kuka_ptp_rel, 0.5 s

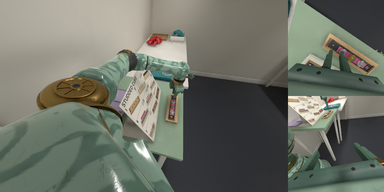R joints -39 41 11 128 -93 53 -95, 276 -215 70, 42 81 -42, 89 -45 3, 110. L joints 82 56 -90 80 101 -86 -154, 546 411 80, 12 9 -99, -44 -89 -13, 22. Torso joints 331. Base. Head 60 45. Camera 109 71 570, 35 62 -70, 87 -50 0

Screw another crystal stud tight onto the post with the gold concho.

R: PTP_REL {A1 -0.08, A2 -0.02, A3 0.07, A4 0.01, A5 0.07, A6 0.03, A7 -0.10}
L: PTP_REL {A1 1.38, A2 2.82, A3 0.12, A4 6.48, A5 -6.57, A6 -0.02, A7 1.69}
